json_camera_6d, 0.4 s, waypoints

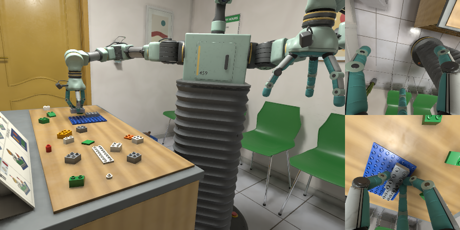R -486 -37 1025, -5 97 22, -56 -21 80, 21, tips 0 -37 147, 8 5 144, -6 5 145. L 316 -50 488, -5 97 24, -97 -10 20, 142, tips 0 82 147, 71 -41 147, -71 -41 147. Base. Camera 298, 6 -97 -23
{"right": {"position": [-0.486, -0.037, 1.025], "rotation": [-0.828, 0.083, -0.554, -0.558, -0.212, 0.802], "gripper": 0.021, "thumb": [0.000, -0.037, 0.147], "index": [0.008, 0.005, 0.144], "middle": [-0.006, 0.005, 0.145]}, "left": {"position": [0.316, -0.050, 0.488], "rotation": [-0.221, 0.219, -0.950, -0.974, -0.104, 0.203], "gripper": 0.142, "thumb": [0.000, 0.082, 0.147], "index": [0.071, -0.041, 0.147], "middle": [-0.071, -0.041, 0.147]}, "base": [0.000, 0.000, 0.000]}

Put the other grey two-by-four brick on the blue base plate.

{"right": {"position": [-0.493, -0.022, 1.037], "rotation": [-0.823, 0.089, -0.562, -0.566, -0.218, 0.795], "gripper": 0.006, "thumb": [0.000, -0.024, 0.143], "index": [0.007, -0.003, 0.142], "middle": [-0.004, -0.006, 0.141]}, "left": {"position": [0.316, -0.050, 0.488], "rotation": [-0.221, 0.220, -0.950, -0.974, -0.104, 0.203], "gripper": 0.142, "thumb": [0.000, 0.082, 0.147], "index": [0.071, -0.041, 0.147], "middle": [-0.071, -0.041, 0.147]}, "base": [0.000, 0.000, 0.000]}
